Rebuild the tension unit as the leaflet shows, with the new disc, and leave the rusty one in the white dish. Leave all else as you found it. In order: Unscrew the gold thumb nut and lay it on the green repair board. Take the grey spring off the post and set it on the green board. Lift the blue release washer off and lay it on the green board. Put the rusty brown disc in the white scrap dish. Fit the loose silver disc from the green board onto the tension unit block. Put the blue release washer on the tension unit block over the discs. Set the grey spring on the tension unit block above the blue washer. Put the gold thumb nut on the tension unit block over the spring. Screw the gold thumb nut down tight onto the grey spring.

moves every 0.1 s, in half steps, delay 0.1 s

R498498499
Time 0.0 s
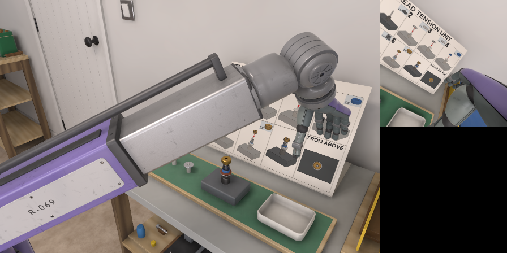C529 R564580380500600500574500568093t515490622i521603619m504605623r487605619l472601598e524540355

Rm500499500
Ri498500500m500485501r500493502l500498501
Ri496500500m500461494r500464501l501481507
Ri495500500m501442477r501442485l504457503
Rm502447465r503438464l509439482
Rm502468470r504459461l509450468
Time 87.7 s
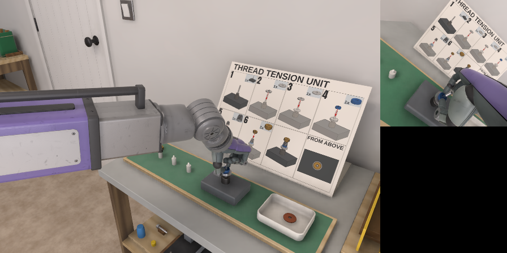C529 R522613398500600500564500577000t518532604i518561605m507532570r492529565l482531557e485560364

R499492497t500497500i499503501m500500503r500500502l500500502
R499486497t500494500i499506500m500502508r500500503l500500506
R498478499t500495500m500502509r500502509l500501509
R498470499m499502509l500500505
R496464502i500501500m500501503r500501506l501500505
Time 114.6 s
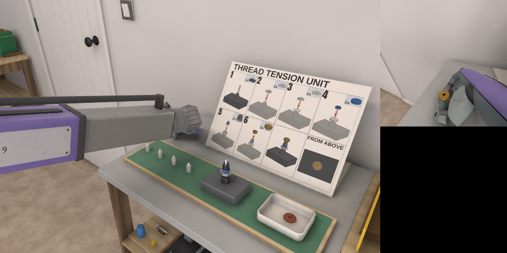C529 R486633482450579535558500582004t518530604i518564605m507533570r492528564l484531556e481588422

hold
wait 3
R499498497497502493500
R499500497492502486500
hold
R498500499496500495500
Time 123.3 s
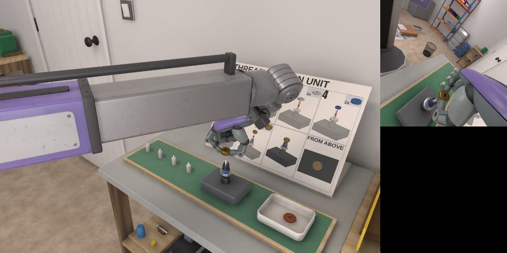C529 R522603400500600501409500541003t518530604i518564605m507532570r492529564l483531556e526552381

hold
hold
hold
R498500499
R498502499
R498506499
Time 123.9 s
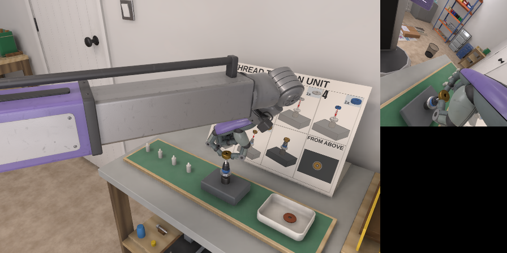C529 R522604399500600500408500540003t518530604i518564605m507532570r492529564l483531556e526552381

R498508499
R498510499
R498510499
R498510499
hold
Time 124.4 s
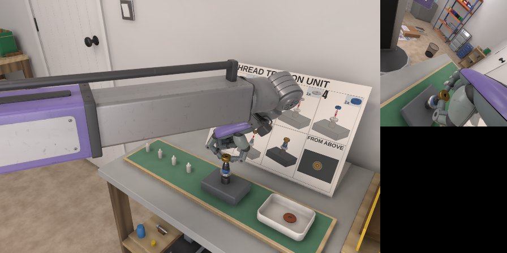C529 R522607399500600500408500540003t518530604i518564605m507532570r492529564l483531556e526555381

hold
hold
R499498497500548500500
R500498496500598500500
R501498494501630498500
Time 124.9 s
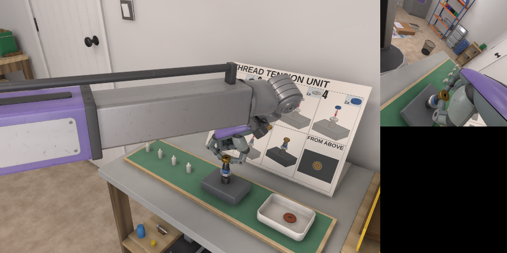C529 R522607399500600499424500565003t518530604i518564605m507532570r492529564l483531556e523555375

R500498496501634498500
R499498495501634498500
R499498495503634499500
R499498495501634498500
R498498496501634498500
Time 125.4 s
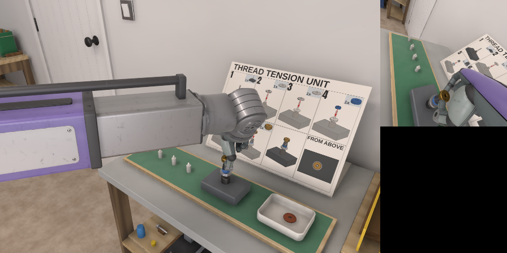C529 R523607399499600499524501597003t518530604i518564605m507532570r492529564l483531556e497555362

R496498495499630497500
R495498497500626496500
R497498498500620496500
R497498498500618496500
R497498498499620497500
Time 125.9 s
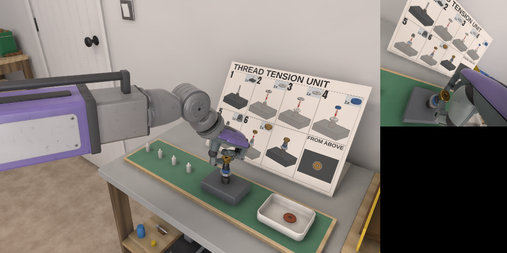C529 R522607398499600501596501529003t518530604i518565605m507532570r492529564l483531556e476555373

R497498498498626499500
R497498501498632499500
R497498501497634498500
R499498502497636498500
R499498502497634501500
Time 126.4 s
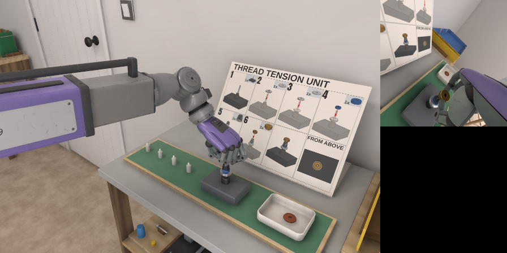C529 R521607398500600501571501430003t518530604i518565605m507532570r492529564l483531556e479555398

R499498502497634501500
R499498502498634503500
R500498500498606503500t500502499i501496498r500500499
R501498498498558503500t499500500i500499500r500500501
Rt500499500i500501500r499500500
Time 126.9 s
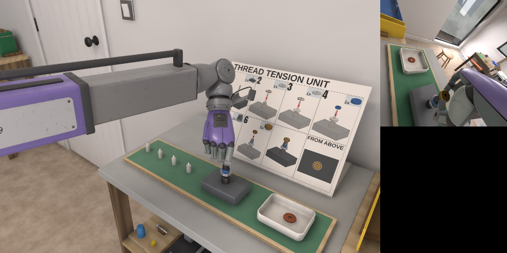C529 R521607399501600500489500401004t517530604i518565605m507532570r492529564l483531556e501555411

Rr500500499
R499498497500498500500t501499500i500501500r500500499
Rt501498500i500501500
R499498497500472500500t500495500i499505500m500500501r500500501l500500501
R499500497500428500500t500494501m500501508r500500505l500501505
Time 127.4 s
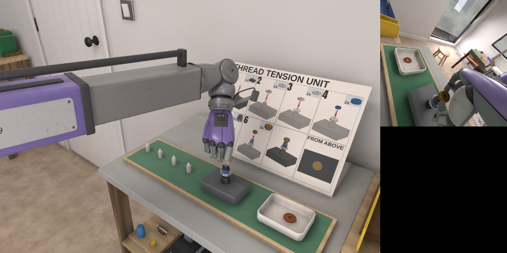C529 R521607399500600500493500400008t518527604i518567605m507532570r492529564l483531556e500555411

R500498496500390500500t499496500m500502509r499501510l500500505
R499498495500372500500t499500500i500501500m500503510l500501509
R500496496501366498500t500501499m500503509r499502508
R500498496501364498500m500502507l499501507
R502496497501364498500r500501503l500500502
